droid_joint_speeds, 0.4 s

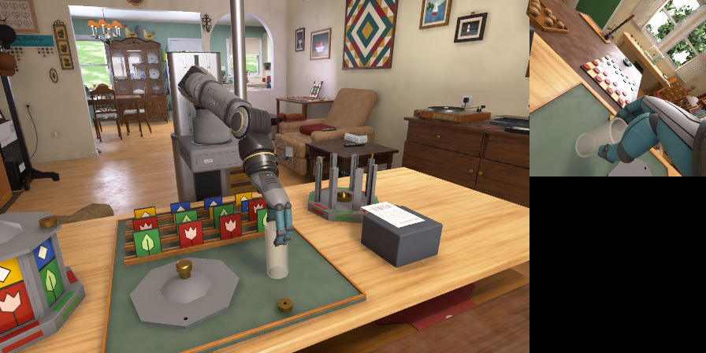R joints -155 -75 -129 47 -66 39 23, 717 -41 100, 0 0 -100, 100 -6 0, 35, tips 13 11 104, 17 60 105, 3 59 105. Torso joints 581. Base. Camera 1179 -257 381, -88 36 -32, 39 92 -2

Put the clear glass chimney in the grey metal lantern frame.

[0.12, 0.35, 0.11, 0.42, -0.08, 0.13, 0.26, 0.74, -0.002, 0.008, -0.003, 0.001, -0.006, -0.001, 0.002, -0.003, -0.001, -0.001, 0.000, 0.000, 0.000]
